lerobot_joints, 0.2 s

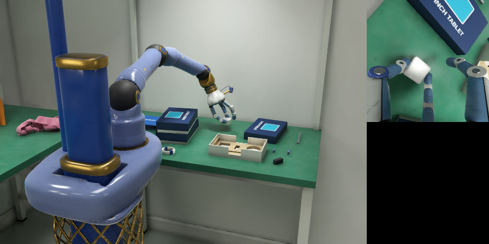R joints -8 70 -37 57 8 55 163, 664 -211 860, -1 -47 -88, -99 -11 7, 57, tips 0 -49 147, 44 25 146, -8 6 148. Torso joints 553. Base. Camera -1086 -645 1463, 89 33 -32, 35 -94 -1
{"j1.pos": -7.8, "j2.pos": 70.3, "j3.pos": -37.2, "j4.pos": 56.8, "j5.pos": 7.9, "j6.pos": 55.4, "j7.pos": 162.5, "grip.pos": 40, "thumb_x.pos": 0.0, "thumb_y.pos": -48.7, "thumb_z.pos": 147.2, "index_x.pos": 43.7, "index_y.pos": 25.1, "index_z.pos": 146.3, "middle_x.pos": -8.1, "middle_y.pos": 5.7, "middle_z.pos": 147.8, "t1.pos": 553.2, "forward.pos": 0.0, "left.pos": 0.0, "turn_left.pos": 0.0}

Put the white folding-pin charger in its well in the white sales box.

{"j1.pos": -8.9, "j2.pos": 66.8, "j3.pos": -37.2, "j4.pos": 63.6, "j5.pos": 7.8, "j6.pos": 51.6, "j7.pos": 160.9, "grip.pos": 29, "thumb_x.pos": 0.0, "thumb_y.pos": -38.5, "thumb_z.pos": 146.1, "index_x.pos": 43.8, "index_y.pos": 25.1, "index_z.pos": 146.3, "middle_x.pos": -4.8, "middle_y.pos": -7.1, "middle_z.pos": 143.0, "t1.pos": 553.3, "forward.pos": 0.1, "left.pos": 0.0, "turn_left.pos": 0.0}
